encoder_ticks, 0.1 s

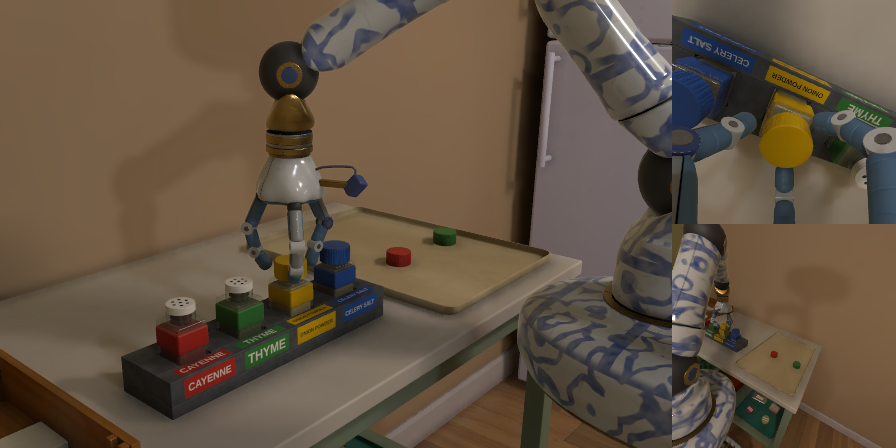R joints -23 32 19 94 -13 56 -37, 455 296 111, 2 -1 -100, 10 100 0, 54, tips 0 -35 146, 31 18 147, -30 18 146. Torso joints 522. Base. Camera -204 930 444, 64 -71 -29, -74 -67 0
1781,2409,2264,3113,1900,2687,1621,54,0,-35,146,31,18,147,-30,18,146,522,0,0,2048

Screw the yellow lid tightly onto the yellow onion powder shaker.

1825,2417,2324,3116,1864,2688,1392,47,0,-30,146,26,15,147,-26,15,146,522,0,0,2048
